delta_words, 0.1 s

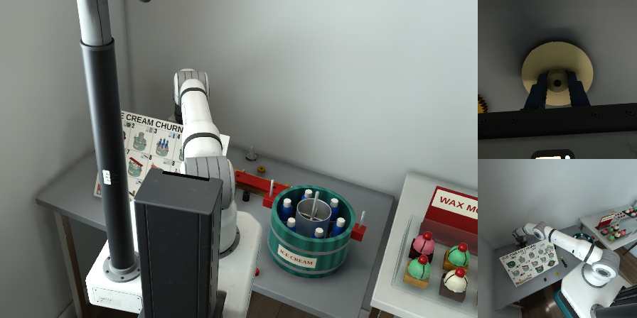R -144 1087 1539, 0 100 0, 93 0 -36, 28. Base. Camera 1852, 4 59 80, 100 -6 0

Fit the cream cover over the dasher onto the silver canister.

R up 14 close 6
